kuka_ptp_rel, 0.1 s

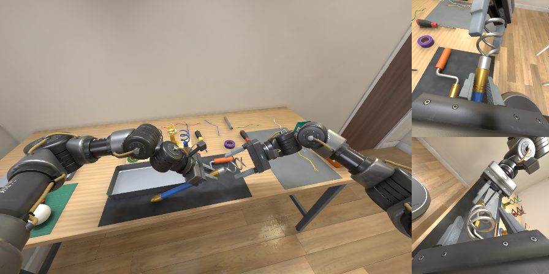R joints 68 35 -62 92 -61 32 166, 520 -66 159, -21 88 -42, 38 47 79, 80. L joints 78 32 -81 119 -51 -19 -91, 501 9 124, 27 -67 -69, -95 -28 -11, 27. Torso joints 680. Base. Camera 137 7 587, 79 6 -61, 8 -100 0

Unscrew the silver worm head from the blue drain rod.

R: PTP_REL {A1 -0.52, A2 0.04, A3 0.36, A4 0.71, A5 0.42, A6 -0.82, A7 0.74}
L: GRIP(10.1)
